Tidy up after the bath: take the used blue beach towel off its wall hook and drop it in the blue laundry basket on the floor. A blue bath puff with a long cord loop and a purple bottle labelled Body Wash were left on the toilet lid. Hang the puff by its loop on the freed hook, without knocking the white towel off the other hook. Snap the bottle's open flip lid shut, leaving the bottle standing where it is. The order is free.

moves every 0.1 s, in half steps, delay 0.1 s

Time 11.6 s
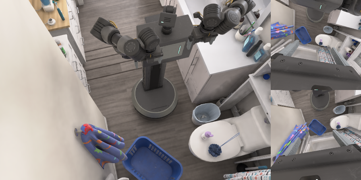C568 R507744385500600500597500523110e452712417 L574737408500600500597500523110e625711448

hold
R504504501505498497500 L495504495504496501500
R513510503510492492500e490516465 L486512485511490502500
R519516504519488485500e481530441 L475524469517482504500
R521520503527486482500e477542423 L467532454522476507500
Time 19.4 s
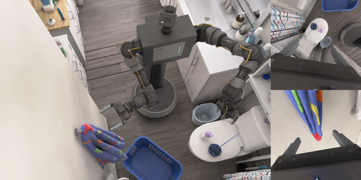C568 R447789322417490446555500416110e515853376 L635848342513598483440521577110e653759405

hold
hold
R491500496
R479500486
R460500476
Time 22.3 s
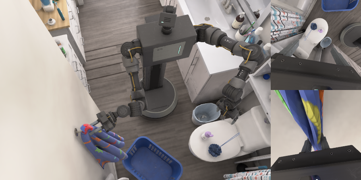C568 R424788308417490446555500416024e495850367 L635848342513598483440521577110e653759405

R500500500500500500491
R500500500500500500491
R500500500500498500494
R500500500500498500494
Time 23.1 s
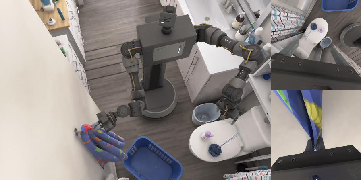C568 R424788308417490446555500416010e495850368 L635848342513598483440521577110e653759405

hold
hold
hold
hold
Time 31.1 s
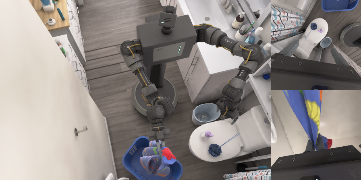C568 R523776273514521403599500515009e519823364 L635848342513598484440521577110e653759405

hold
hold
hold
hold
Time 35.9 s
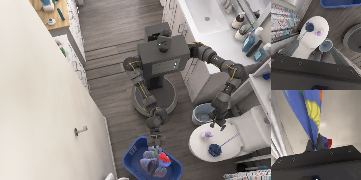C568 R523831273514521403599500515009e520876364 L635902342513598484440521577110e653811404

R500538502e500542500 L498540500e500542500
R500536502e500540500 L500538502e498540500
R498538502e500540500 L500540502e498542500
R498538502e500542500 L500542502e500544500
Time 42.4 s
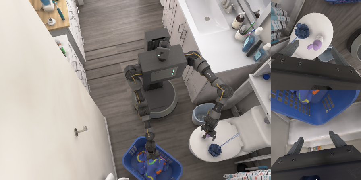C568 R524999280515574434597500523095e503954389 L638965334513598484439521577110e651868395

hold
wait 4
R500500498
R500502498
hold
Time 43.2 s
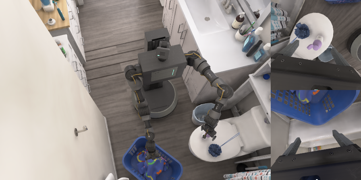C568 R524999280515574434597500523109e503954389 L638965334513598484439521577110e651868395

hold
hold
R503478503496498499500 L505502497500500500460
R508452508489498496500 L515504493500500500460
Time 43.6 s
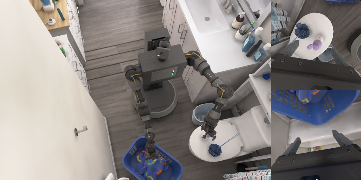C568 R524999279515574434597500523109e503954388 L638965334513598484439521577110e651868395

R512418516478498495500 L525506490500500500460
R513396522472498494500 L532508487500500500460
R513384524468498493500e501540571 L536510486500500500460e511526502
R516380525467498491500e482536559 L538512486500500500460
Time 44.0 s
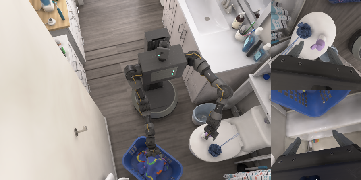C568 R526999283519562424597500524109e505961400 L643967332513598484439521577073e651869394

R519384529467496491500e472532551 L538512486500500500460
R523386532467496489500e467530544 L533510484500500500460
R529390537465496489500e477524544 L533512484498500500463
R532392542464496487500e476522540 L532516487
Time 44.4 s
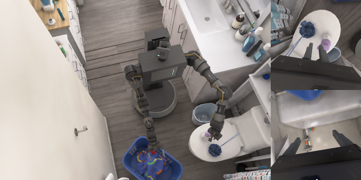C568 R530978289524542413597500526109e501967411 L650969329513598484439520577015e652874394

R537396547464496487500e478518540 L525524490
R540400553464494487500 L513532495
R544404558464494485500 L506538499500500498500
R548406561462494486500e492512539 L502542502
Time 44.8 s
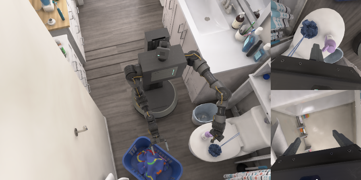C568 R538957299529518406596498529109e498971419 L655975327512598484439520576000e652878394

R549406565462494486500e489512533 L499532504
R547408565462494486500e496508529 L494516510
R547408565462494486500e495506522 L491498514
R550408567462494486500e497504515 L492486518
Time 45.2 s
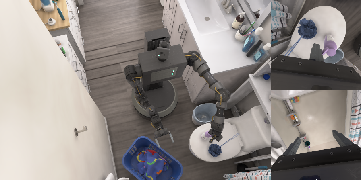C568 R548938312533491406594498534109e497973427 L654980328513598484439521577000e651883393

R548410567462494486500e503502514 L490484519
R548410567462494484500e500500502 L488484521
R546410568462494486500e503498495 L487488523
R546410570464494485500e503496485 L487490523
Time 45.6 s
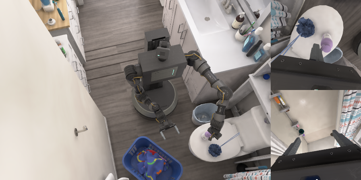C568 R558920325535463414592498538109e498974429 L652977332513598483439521576000e655879396

R546412570464494485500e507494478 L486496521
R541416565466494487500e505492468 L488500521
R532434550473496490500e503492467 L490506521
R522456534482498492500e503492475 L491508516
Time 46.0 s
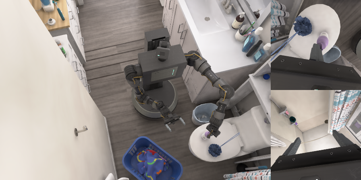C568 R567902339533441427591499542109e499973425 L650977337513598483439521576000e658877398

R512480518489498496500e503496487 L493512514
Re501500496 L494514510
L497514507
L497512505e507516505
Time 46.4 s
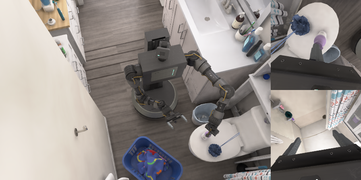C568 R569898342533435431590500543109e499972422 L648979339513598483439521576000e659878399

L498510502e505520503
L498510502e507516503
L500510502e502512502
hold
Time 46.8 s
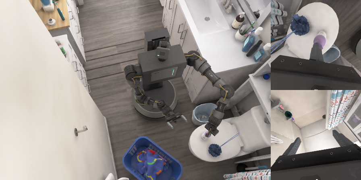C568 R569898342533435431590500543109e499972422 L648980340513598483439522576000e660881399

R500500500
hold
hold
L500492502
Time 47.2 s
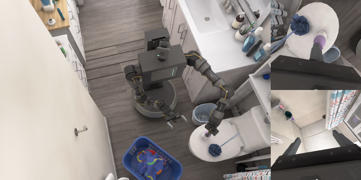C568 R569898342533435431590500543109e499972422 L648980340513598483439522576000e661881399

L500472502502500502540
L506438499499496506540
L514412497494492511540
L530398495492486518540
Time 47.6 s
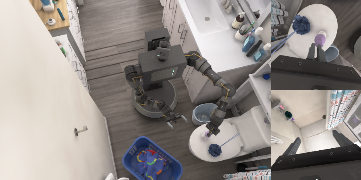C568 R569898342533435431590500543109e499972422 L649972340511598483437520575016e662877401

L539398491489482525527
L545396490488478529500
L543396490488478529500
L541394491486480530500
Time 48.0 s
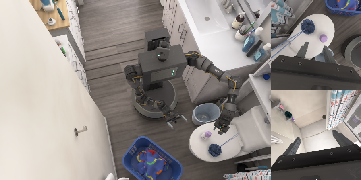C568 R569898342533435431590500543109e499972422 L658948338494597475423512563051e674866414

L543396489486480528500
L547402490488480527500
L551408489488478527500
L559428489490480527500
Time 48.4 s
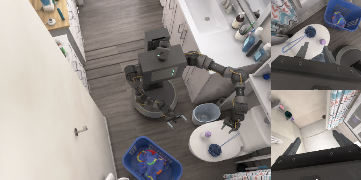C568 R569898342533435431590500543109e499972422 L666930336481592466415502552051e678862420

L569450487491484523500
L577474485490486519500
L579492485491488516500
L565502490494490511500
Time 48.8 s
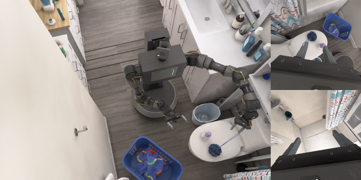C568 R569898342533435431590500543109e499972422 L680921333472586457410491542051e680861423

R500500500 L543500490495494507500
L521500495
hold
hold
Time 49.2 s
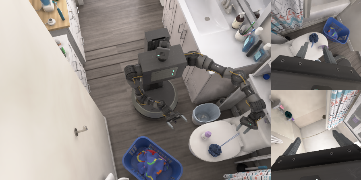C568 R569898342533435431590500543109e499972422 L688921331469583454409488540051e678863420

hold
L500510498500500500489
L499518496502504500500
L501532494502506500500
L500540492502508498500
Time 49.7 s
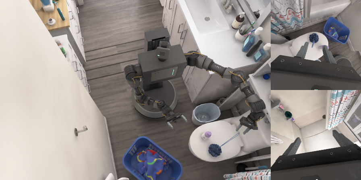C568 R569898342533435431590500543109e499972422 L688923331469583455409488540044e677864418

L500546490502510498500
L502542489502510498500
L500534492502508498500
L499522496
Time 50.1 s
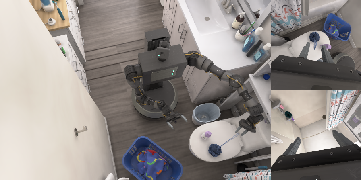C568 R569898342533435431590500543109e499972422 L688931329467584458412489546040e673868412

L500510500502502500500
hold
hold
L500500498500500500460
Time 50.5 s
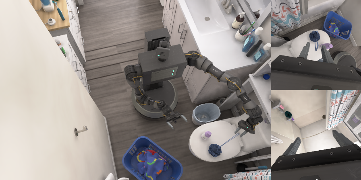C568 R569898342533435431590500543109e499972422 L688934329466585459413488548040e671870410

hold
hold
hold
hold
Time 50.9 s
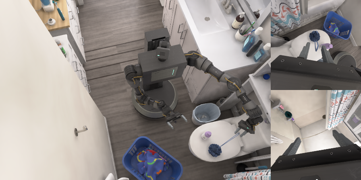C568 R569898342533435431590500543109e499972422 L688934328466585459413488548040e671870410

hold
hold
hold
hold
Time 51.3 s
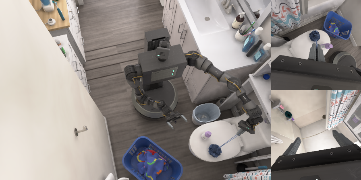C568 R569898342533435431590500543109e499972422 L688934328466585459413488548003e671870410

L498498500
hold
hold
hold
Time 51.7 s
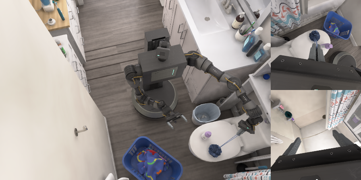C568 R569898342533435431590500543109e499972422 L688934328467585459413489548003e671870410

L498484500
L496464501
L492440502
L486424501
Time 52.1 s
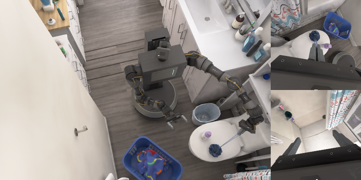C568 R569898342533435431590500543109e499972422 L688930329466585460413488548003e671868410

L478418501498498498500
L465420500
L446424498498496498500
L429428495500496500500
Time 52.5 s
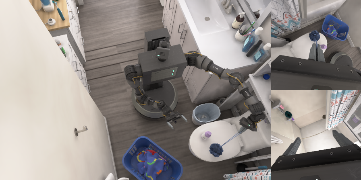C568 R569898342533435431590500543109e499972422 L683914329468585458412490547003e671858413

L416430492500494498500
L410432491498494498500
L406432492498494498500
L405434494498494498500
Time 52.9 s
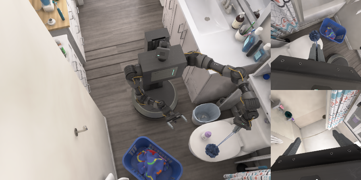C568 R569898342533435431590500543109e499972422 L665900327472585456410492543003e672850418

L403440495498494498500
L401442495498494498500
L399450498498494498500
L398454500498494498500e472462492
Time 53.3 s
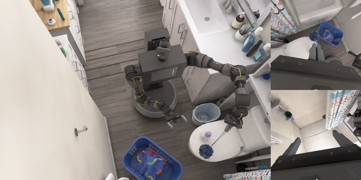C568 R569898342533435431590500543109e499972422 L643887327476585453408495538003e668842418

L395458505498494498500e466454493
L395462509500494498500e461456492
L392470512500494498500e458464487
L390474512498496498500
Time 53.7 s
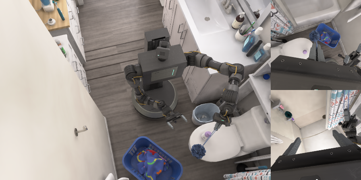C568 R569898342533435431590500543109e499972422 L624880328479585452406496534003e662836417

L388478512498496498500
L388480514500496498500e439458485
L389482516500496498500e431454486
L393482516500496498500
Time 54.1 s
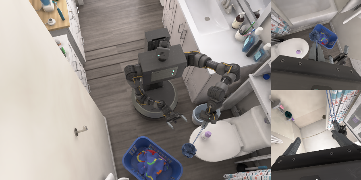C568 R569898342533435431590500543109e499972422 L602875331482585451405498531003e652829414

L417486512498496498500
L446490508
L474496504
L490498502500500500500
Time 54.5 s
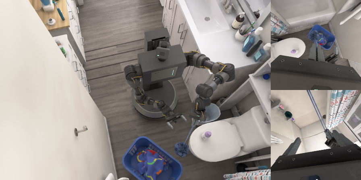C568 R569898342533435431590500543109e499972422 L587873333484585449404500529003e641823412

hold
hold
L498498498500494500500
R502500500500500500460 L496498499500486500500e482486502
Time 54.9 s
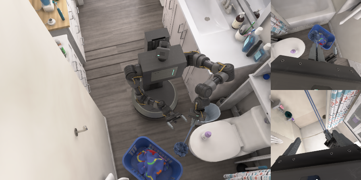C568 R569898342533435431590500543109e499972422 L586873333485585449404500528003e640823411

R505494495500500500460e504496489 L491500498500476500500
R510488490500500500460e507490476 L489500496498468500500e455476502
R521480483500500500460e513484458 L489500494500464500500e446470504
R529474475500500500472e519476447 L489498496500464500500e440468505
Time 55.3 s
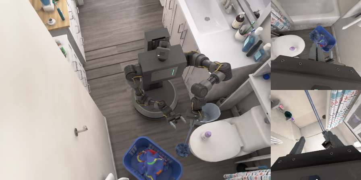C568 R570897340533435431590500543071e500971419 L584873333494585447401499511003e634820411

R535470472e524472441 L487500497500464500500e435472504
R532468470500500500478e528472451 L487500497498464498500e433474504
R530468471e533474462 L487498497498464498500e429478505
R526468472e532474470 L487498499500464500500e427482504
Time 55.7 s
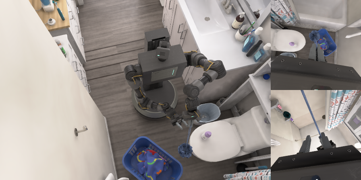C568 R577891335533435431590500543030e504966409 L582873332508585447401500485003e621814412

R524468470e529474473 L487498499500466500500e427484504
R520470471e525474474 L489500498500468500500e429488503
R518472469e523476472 L491500498498474498500
R514474470e519478473 L494500499498482498500
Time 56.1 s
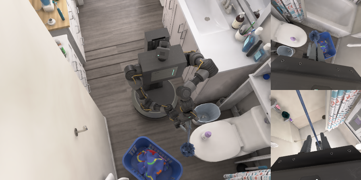C568 R582884328533435431590500543030e510961403 L580873332520585451407500462003e607811413

R511480477e514482480
R508486488e510488488
R503492495
hold
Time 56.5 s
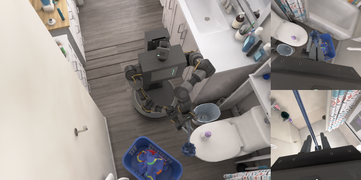C568 R584881324533435431590500543030e513957399 L579873332523584452410500457003e602811413

hold
R500500500500500500470
hold
hold
hold
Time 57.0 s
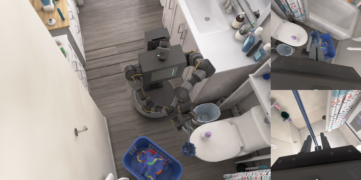C568 R584880324533435431590500543025e513957398 L579873332523584452410500457003e602811413

hold
L498498500500500502500
hold
hold
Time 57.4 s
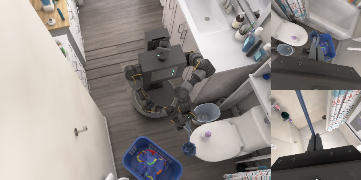C568 R583880324533435431590500543003e513957398 L579873332523585452410500457003e602811413

hold
R500498502 L496496499
R500490502e500488502 L496488499e498488500
R502478502e500476502 L498476500e500476500
R503464503e500462502 L498464500e502464500
